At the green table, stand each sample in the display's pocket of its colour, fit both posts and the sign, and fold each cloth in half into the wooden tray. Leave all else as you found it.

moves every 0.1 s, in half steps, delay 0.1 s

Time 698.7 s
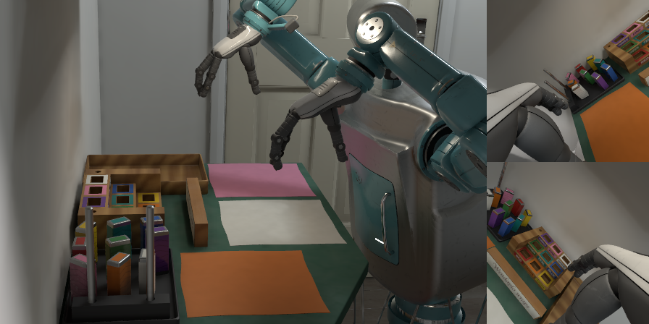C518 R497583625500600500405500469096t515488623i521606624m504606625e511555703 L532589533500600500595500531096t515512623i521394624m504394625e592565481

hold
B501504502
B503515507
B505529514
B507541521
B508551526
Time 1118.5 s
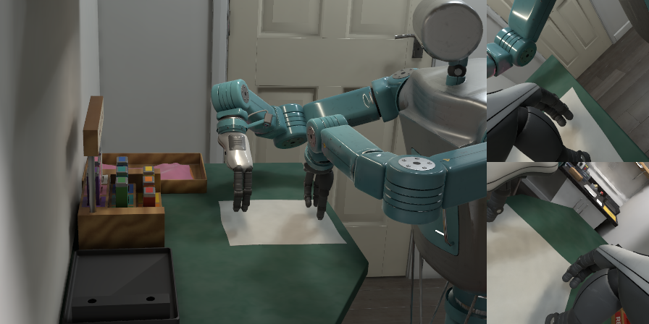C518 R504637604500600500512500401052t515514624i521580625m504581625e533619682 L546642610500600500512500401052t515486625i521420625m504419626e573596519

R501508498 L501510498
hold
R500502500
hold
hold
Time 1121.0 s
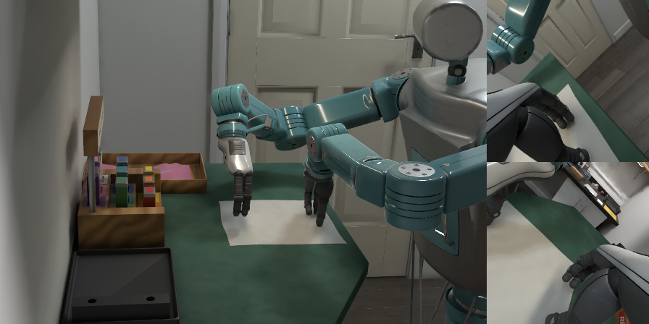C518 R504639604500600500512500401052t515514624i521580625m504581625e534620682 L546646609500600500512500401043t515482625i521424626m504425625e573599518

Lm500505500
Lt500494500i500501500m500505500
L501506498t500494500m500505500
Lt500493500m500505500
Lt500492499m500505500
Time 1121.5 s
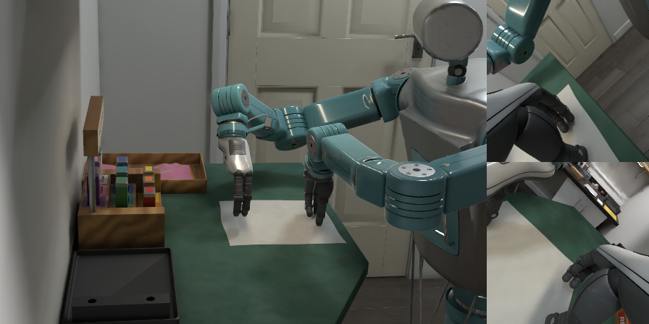C518 R504639604500600500512500401052t515514624i521580625m504581625e534620682 L546646609500600500512500401035t515478625i521424626m504433625e573598518

L500506500t500491499m500505500
Lt500491499m500505500
Lm500505500
Lt501495500m500506500
Lt500495500m500506500
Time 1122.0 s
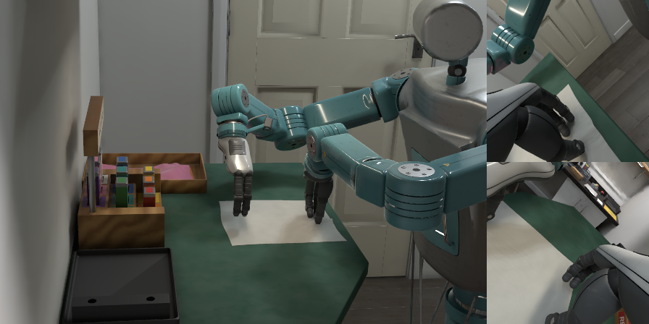C518 R504639604500600500512500401052t515514624i521580625m504581625e534620682 L546646609500600500512500401023t515470625i521424626m504440626e573598519

Lt500494500m500506500
L500508500t500493499m500506499
Lt500492499m500506499
L500506500t500491499m500506500
hold
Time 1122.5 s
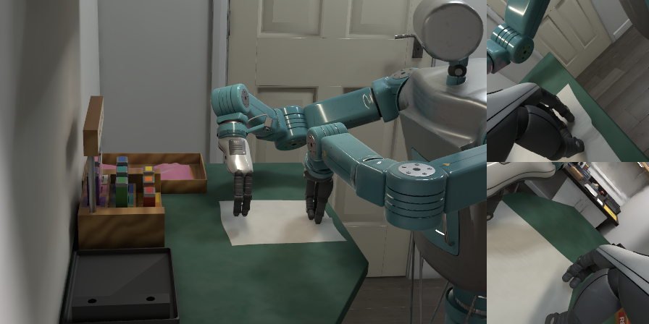C518 R504639604499600500512500401052t515514624i521580625m504581625e534620682 L546646609500600500512500401016t515468626i521425626m504449625e573598519

Lt500490499m500503500
Lt500489499
Li500502499
L498506504t501485495i500507499m500503499
Lt502477491i500512497m500505497
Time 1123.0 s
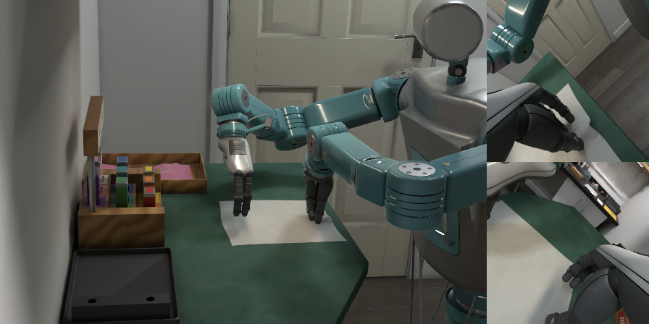C518 R504639604500600500512500401052t515514624i521580625m504581625e534620682 L546646609500600499512499401010t515465627i521426625m504453625e573598518

L501504503t503475489i500514497m501507496
L502502501t501482492
L500502500t500491496
L500504500m500502499
L500506500
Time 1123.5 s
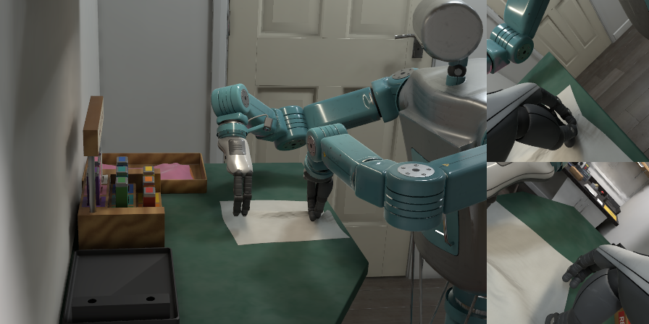C518 R504639604499600500512500401052t515514624i521580625m504581625e534620682 L546646609500600500512500401000t517448621i522435624m505458623e573599519

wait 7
L501508498
hold
L500506500
hold
hold
hold
hold
hold
hold
L501504498
L501500498
L500496500
L500492500
L500488500
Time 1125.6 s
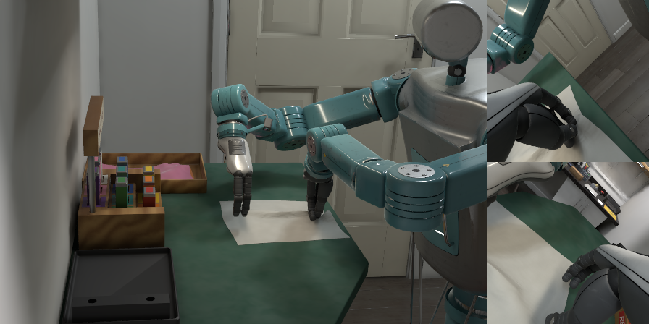C518 R504639604500600500512500401052t515514624i521580625m504581625e534620682 L546646609500600500512500401000t517447621i522435624m505458623e573599519

L500486500
L500486500
L500486500
L498486499
L498488499
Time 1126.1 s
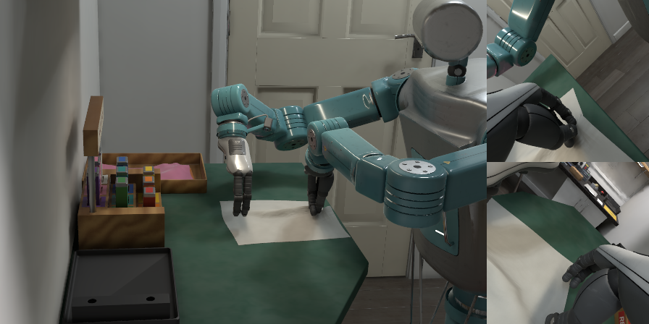C518 R504639604500600500512500401052t515514624i521580625m504581625e534620682 L546643609500600500512500401000t517447621i522435624m505458623e573597518

L500490500
L502492501
hold
hold
hold
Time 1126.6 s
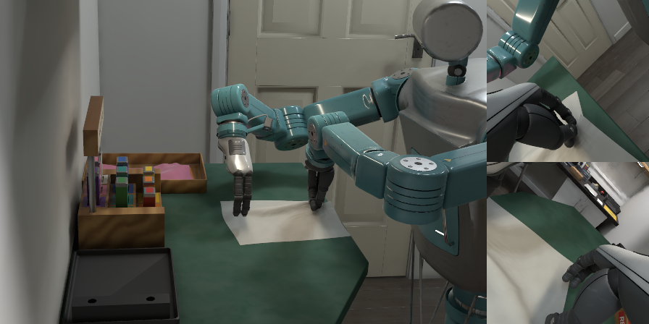C518 R504639604500600500512500401052t515514624i521580625m504581625e534620682 L546640609500600500512500401000t517447621i522435624m505458623e573596519

hold
L498498499
L498494499
L500490500
L501486498
L501482498
L501480498
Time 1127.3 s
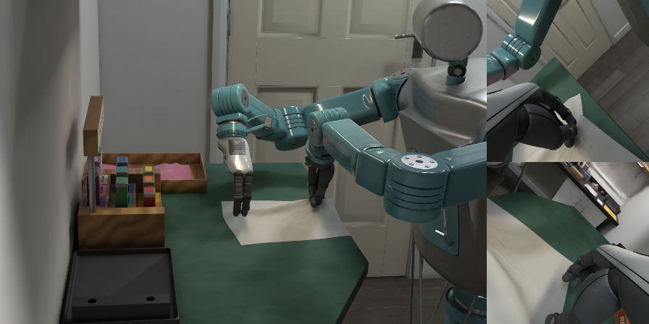C518 R504639604500600500512500401052t515514624i521580625m504581625e534620682 L546638609500600500512500401000t517447621i522435624m505458623e573595518

L501480498
L499482497
L499482497
L501484498
L501488498
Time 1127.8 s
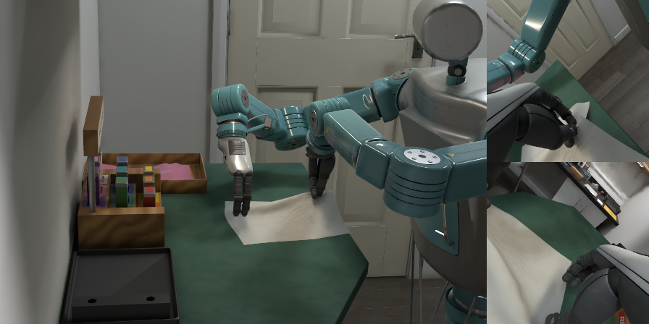C518 R504639604500600500512500401052t515514624i521580625m504581625e534620682 L546632608500600500512500401000t517447621i522435624m505458623e573592518

L501492498
hold
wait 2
R501502498t500503500i500499500m500499500
R503504499501498498500t501510499i499495500m500497500
R504506500501496498500t500503500i500499500m500499500
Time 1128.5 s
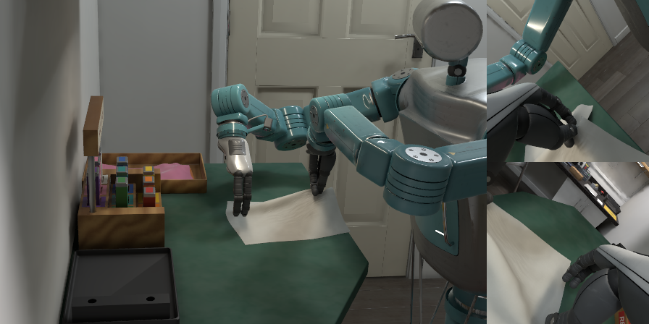C518 R504639604500600500512500401051t515514624i521580625m504580625e534620682 L546631608500600500512500401000t517447621i522435624m505458623e573592518

R505508498498494499500t501509499i500494499m500497499
R506510496497492501500t500496500i500501500m500499500
R508510497498492499500i500501500
R507512499500492500500
R507512499500492500500
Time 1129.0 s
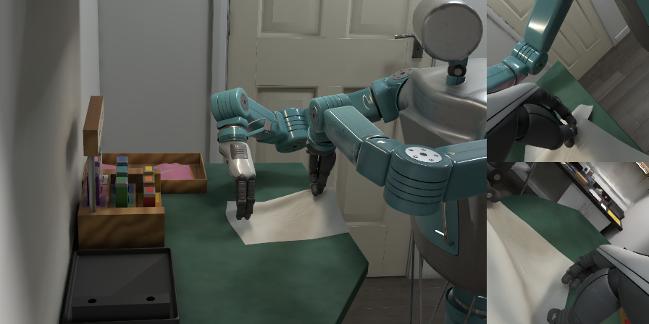C518 R506642603500600499518499402044t515518624i521577625m504578625e534621681 L546631608500600500512500401000t517447621i522435624m505458623e573592518

R507512499498492499500
R507510499498494499500
R505506498500496500500
R503504499
R501502498500498500500
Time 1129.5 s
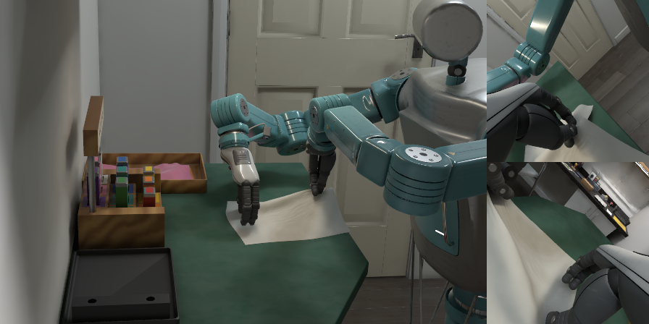C518 R508644603501600498524498403047t515516624i521578625m504578625e535622681 L546631608500600500512500401000t517447621i522435624m505458623e573592518

hold
hold
hold
R500500500
R500504500
R500506500
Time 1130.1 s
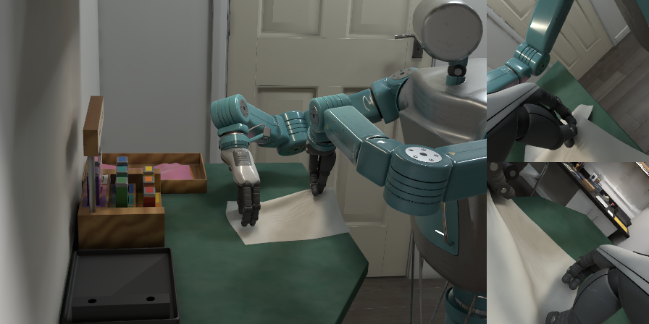C518 R508645603501600498525498403047t515516624i521578625m504578625e535623681 L546631608500600500512500401000t517447621i522435624m505458623e573592518

R500506500
R500506500
R500506500
R500506500
R500506500
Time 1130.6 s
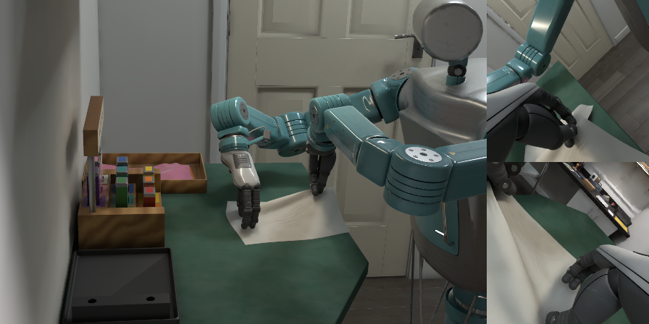C518 R508646603500600498525498403047t516516624i521578625m504578625e535623681 L546631608500600500512500401000t517447621i522435624m505458623e573592518

hold
Rt499500501
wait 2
Rt500505500i500496500m500495500
hold
Rt500505500i500496500m500495500
R500506500t500505500i500496500m500495500
Rt500505500i500496500m500495500
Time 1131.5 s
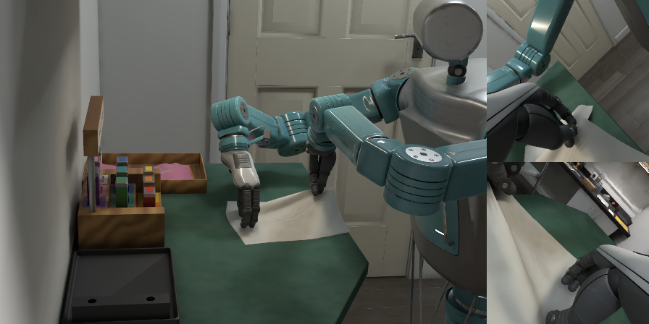C518 R508646603500600499525499403041t516517625i521574625m504573625e535623681 L546631608500600500512500401000t517447621i522435624m505458623e573592518

Rt500506499i500496500m500495500
R501504498t500507499i500496500m500495500
Rt499502499i500496500m500495500
R501504498i500496500m500495500
Ri500496500m500495500
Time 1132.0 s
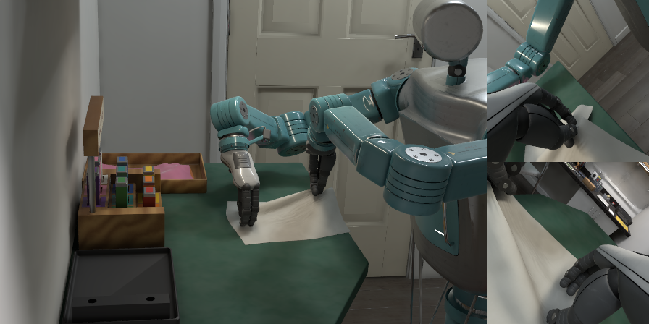C518 R508646603500600499525499403033t516519624i521568625m504565625e535623681 L546631608500600500512500401000t517447621i522435624m505458623e573592518

Rt500501500i500496500m500495500
Ri500496500m500495500
R500506500i500496500m500495500
Ri500496500m500494500
Ri500496500m500494499
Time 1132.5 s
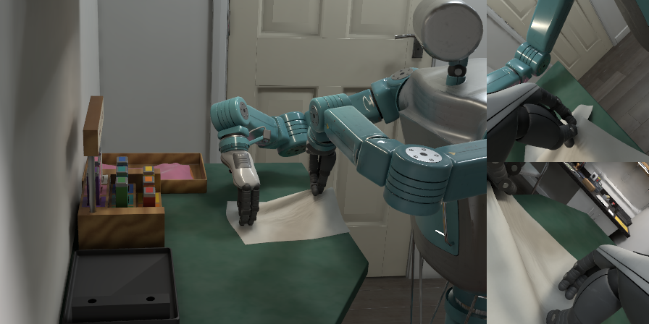C518 R508646603500600498525498403028t515518624i521562625m504559626e535623681 L546631608500600500512500401000t517447621i522435624m505458623e573592518

Ri500496500m500499499
Ri500495500
Ri500495500
Ri500495500
Ri500495500
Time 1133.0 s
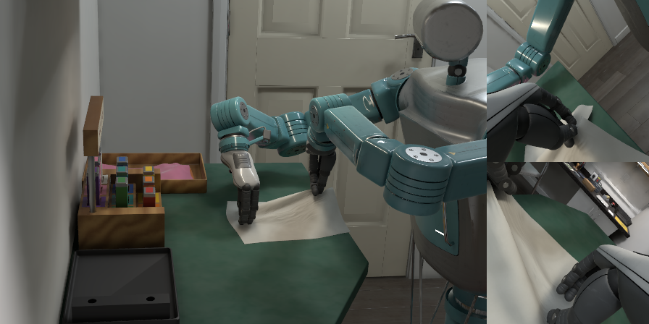C518 R508646603500600499525498403022t515519624i521555625m504556625e535623681 L546631608500600500512500401000t517447621i522435624m505458623e573592518

Ri500494499
Ri500493498
Rt500508500i500496499m500499500
Rt500515498i499494498m500497499
Rt501522495i499491495m500494497
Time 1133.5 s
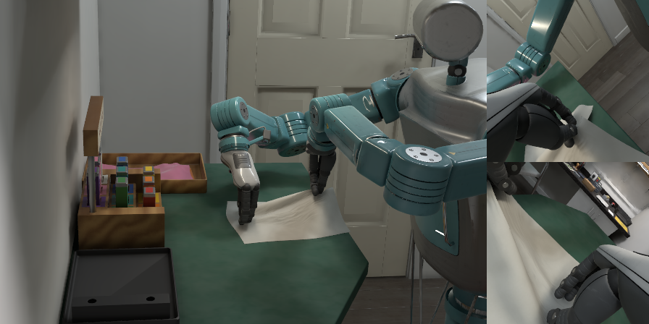C518 R508646603500600499525499403018t515519624i521548625m504557625e535623681 L546631608500600500512500401000t517447621i522435624m505458623e573592518

Rt501524494i498489495m500493497
Rm500494498
Ri499493498
R501504498t502512497i501491496m500497500
Rt503513496m500497500
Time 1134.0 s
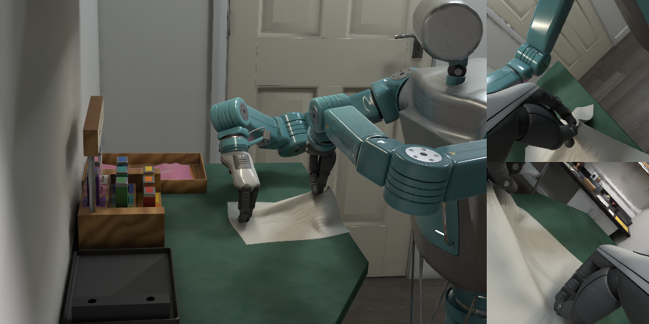C518 R508646603500600499525499403000t514534622i518544623m504548622e535623681 L546631608500600500512500401000t517447621i522435624m505458623e573592518

R500506500t503514496i500491496
Rt503515496i498494497m500497500
hold
R500500500t503515496i498492496m501498500
Rt503515495m501498499
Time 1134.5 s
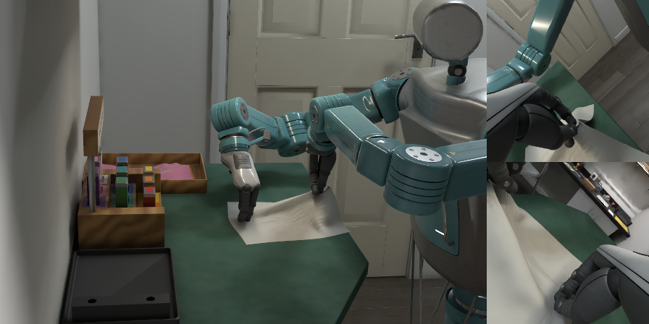C518 R508646603500600498525498403000t514535623i519543623m504545622e535623681 L546631608500600500512500401000t517447621i522435624m505458623e573592518

Rt503515495m500498499
Rt503515495m500497499
Ri497492496
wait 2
R500496500
R500492500
R500486500
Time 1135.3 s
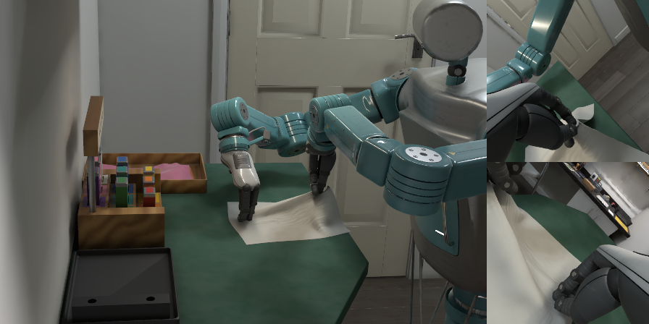C518 R508646603501600498525498403000t514537623i523543623m505544623e535623681 L546631608500600500512500401000t517447621i522435624m505458623e573592518

R500484500
R498488499
Ri497496497m500500499
R500500500
hold
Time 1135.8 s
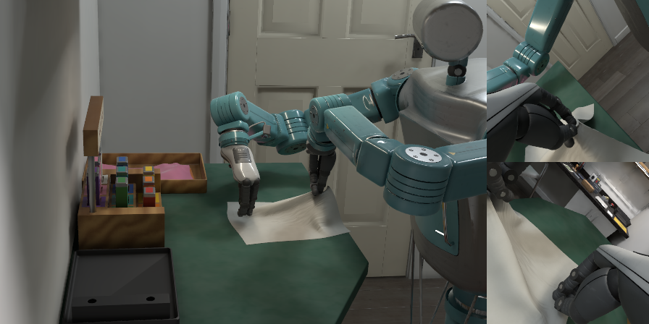C518 R508643603501600498525498403000t515537623i523543623m505544623e535622681 L546631608500600500512500401000t517447621i522435624m505458623e573592518

Rm500499499
R500494504t501503498i499501499m500507501
R499488506502502501500t500487501i500518503m499519503
R499486508t500476502i500528503m500530504
R499490508t500477502i501527502m500522501
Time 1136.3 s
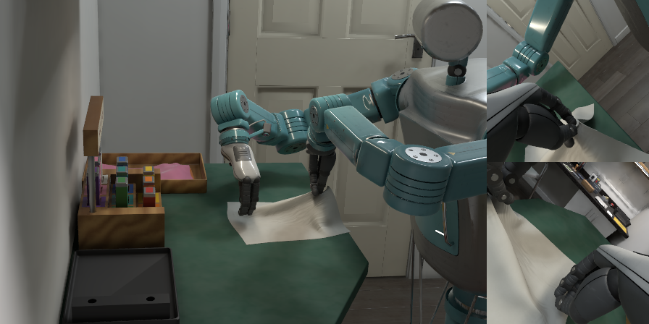C518 R508642604500600499524499403000t515538622i522550624m504553624e534621681 L546631608500600500512500401000t517447621i522435624m505458623e573592518

R499494508500502500500i499518499m500515499
R498496510i499508499
R498498510500502500500t500499500i499503499
R498500510
R499502508500502500500
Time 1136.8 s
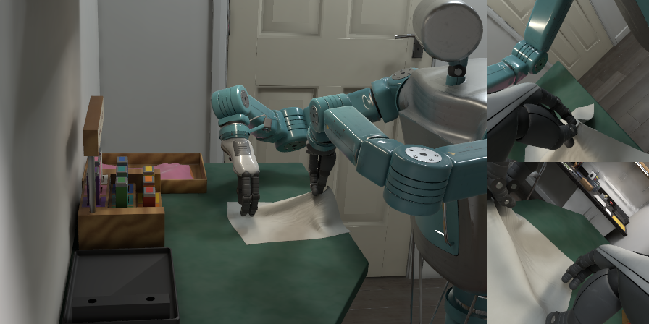C518 R507640606500600499523499403048t515515624i522579626m504578625e534621683 L546631608500600500512500401000t517447621i522435624m505458623e573592518

R499504508
R499508508
R499510506502502501500
R499510506
R498510504
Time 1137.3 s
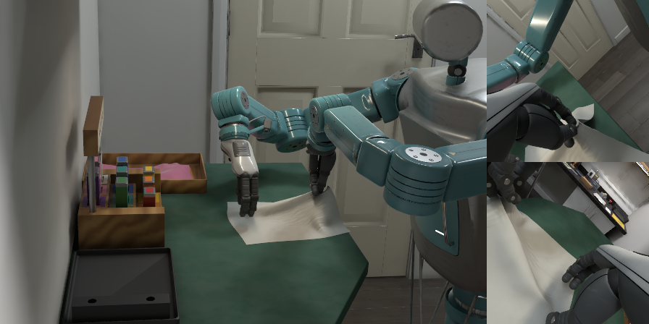C518 R507642608500600500521500402048t515515624i522579625m504578625e535622685 L546631608500600500512500401000t517447621i522435624m505458623e573592518

R499510502
R499510502
R499508502
R500506500
hold
